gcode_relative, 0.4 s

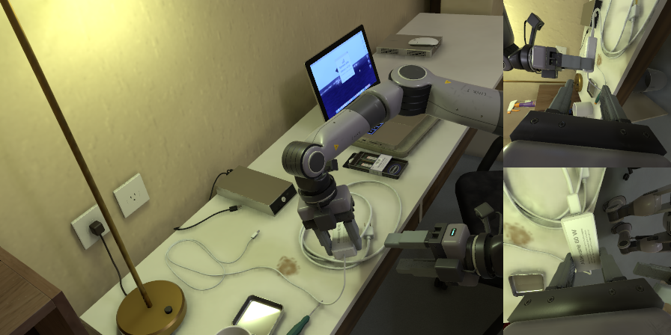R 469 -279 120, -24 12 -96, -92 29 27, 46. L 391 -194 155, 72 -60 -34, -28 21 -94, 50. Camera 616 358 780, -1 -83 -56, -98 13 -18

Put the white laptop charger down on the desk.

T1 G91 G1 X-18.5 Y-72.7 Z-13.5 A-1.5 B-5.8 C14.5 S35.8
T2 G91 G1 X0.4 Y0.4 Z0.4
